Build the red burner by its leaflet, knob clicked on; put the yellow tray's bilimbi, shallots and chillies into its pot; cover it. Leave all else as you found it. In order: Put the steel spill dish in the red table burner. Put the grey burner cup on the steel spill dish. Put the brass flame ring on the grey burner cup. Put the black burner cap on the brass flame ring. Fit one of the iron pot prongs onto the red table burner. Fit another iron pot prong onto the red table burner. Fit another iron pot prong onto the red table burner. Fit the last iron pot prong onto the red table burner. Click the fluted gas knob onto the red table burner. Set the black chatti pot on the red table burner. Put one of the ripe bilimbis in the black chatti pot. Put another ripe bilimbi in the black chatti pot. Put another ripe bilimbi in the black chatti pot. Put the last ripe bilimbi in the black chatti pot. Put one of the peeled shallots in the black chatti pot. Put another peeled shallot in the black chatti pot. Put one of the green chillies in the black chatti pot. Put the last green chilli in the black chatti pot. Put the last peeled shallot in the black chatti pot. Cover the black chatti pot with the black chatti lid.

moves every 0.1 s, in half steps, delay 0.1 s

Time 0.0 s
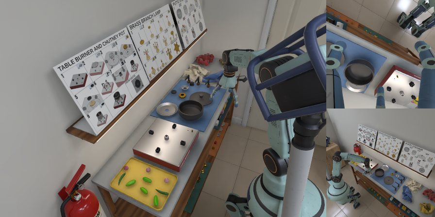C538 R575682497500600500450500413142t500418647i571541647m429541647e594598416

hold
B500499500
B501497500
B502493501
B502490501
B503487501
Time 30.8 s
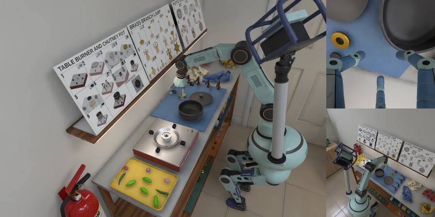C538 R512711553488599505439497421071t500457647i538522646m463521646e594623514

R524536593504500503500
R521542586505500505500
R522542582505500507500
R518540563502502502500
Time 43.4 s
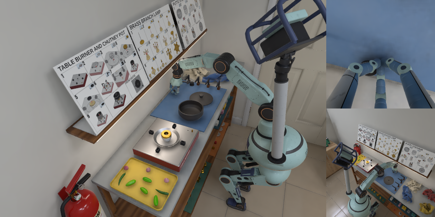C538 R506734591489599506439498421000t500493646i506503647m495503647e579648536

R502476498510500520500t500526483i469482473m531481472
R504468499510500520500t500528480i466480468m534480467
R502466498509500516500t500530478i464479464m536478463
R502468498509500514500t500527480i467481468m534480467
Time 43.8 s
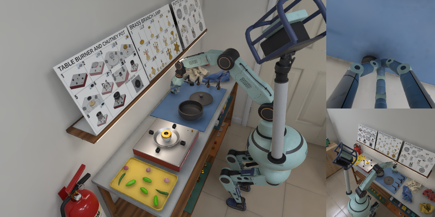C538 R506730591477596512439495421000t500495646i505503647m495504647e584640533

R502472500507498514500t500524482i470483472m531482471
R500478502508496512500t500512491i482490486m518490485
R498486508507492507500t500494498i502501497m498502497
R496494509505488503500t500488500i510505500m490506500
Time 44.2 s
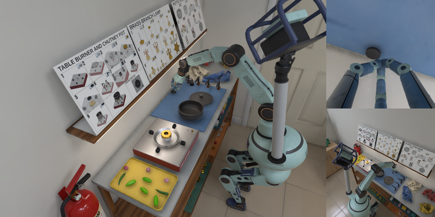C538 R506724591467593518441494420000t500495646i505504647m495504647e589633529

R496498511506486499500t500485501i513507501m487508501
R496500509506488499500t500489502i510506502m490506502
R498502510506490499500t500492501i508505501m491505501
R496502509506488499500m495502500
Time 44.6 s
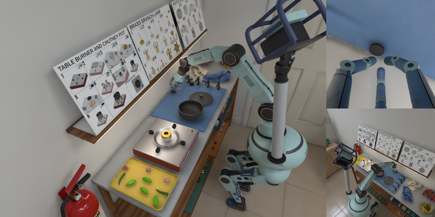C538 R505723593464591519448497414022t500480646i516509646m484510647e589633530

R496502509504488499500t500494500i506503500m494503500
R496502509504490499500t500496500i504502500
R496502509504490499500t500494500i506503500m494503500
R496502509504490499500m496502500
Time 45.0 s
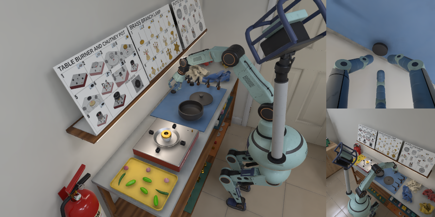C538 R504723596463591519456501410036t500474646i522513647m478513647e588635531

R498502510504490499500t500494500i506504500m494503500
R498504510504488499500t500496500i504502500m496502500
R496508509503488496500t500495500i505503500m495503500
R496514507501492494500
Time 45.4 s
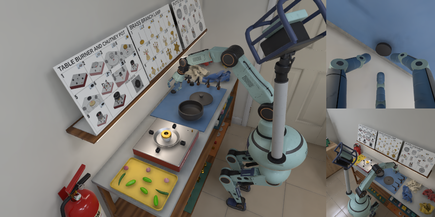C538 R503724598463591519463504407049t500468646i528516647m472516647e588636532

R499514506501494494500
Rt500499500
R500502500
hold
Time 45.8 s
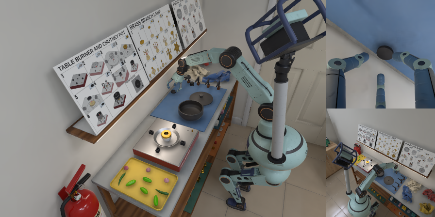C538 R503726599465592518468506405056t500465647i531518647m469518647e586639534

hold
R498514500497500495500
R498526500494500489500
R498526500493500486500
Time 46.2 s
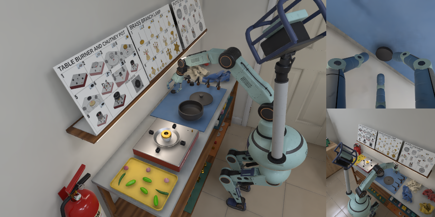C538 R503728599467593517468506405056t500464647i531518647m469518647e585640535

R498516500493500484500
R498508500491500482500
R498506502488500479500
R495506503488500477500
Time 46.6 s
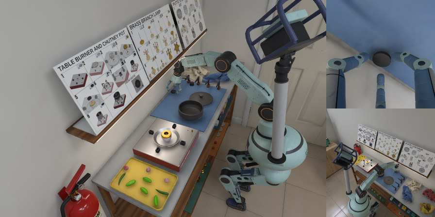C538 R503731598480597511469504405056t500464647i531518647m469518647e581647538

R496508501488500477500i499499500m501499500
R498510502488500479500t500504499i494497498m506496498
R500512502489500482500t500501500i499500500m501499500
R500510500494500489500
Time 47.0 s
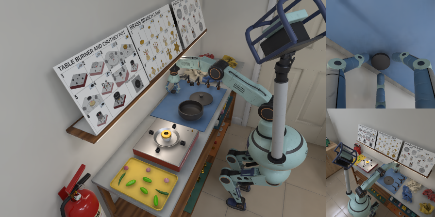C538 R503733598496600502469501405051t500466646i529516646m472516646e574663543

Ri502501501
R500500500
Rt500506500i495497500m505497500
Rt500512500i489494500m511494500
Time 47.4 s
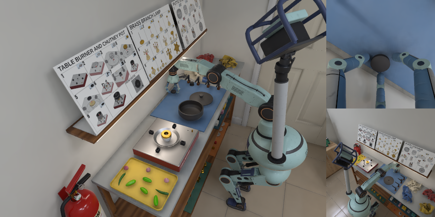C538 R503734598499600500469500405053t500466646i530517647m470517647e571671545

Rt500512500i489494500m511494500
Rt500511500i490494500m510494500
Rt500508496i489493494m512493494
Rt500518490i476486485m525485484
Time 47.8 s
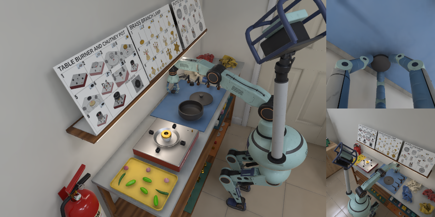C538 R503734599499600500469500405038t500474648i523514648m477514649e571671545

Rt500529482i465479472m536479472
Rt500530483i464480473m536479473
Rm535480474
hold
hold
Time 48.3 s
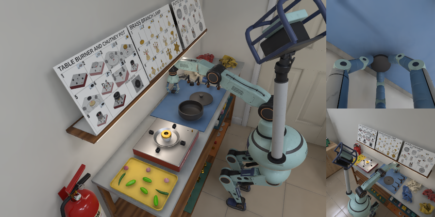C538 R503734598499600500469500405035t500475646i522513646m478512646e571671545

R500490500504500509500
R502480498511500518500
R505472495514498523500
R504476491513498525500
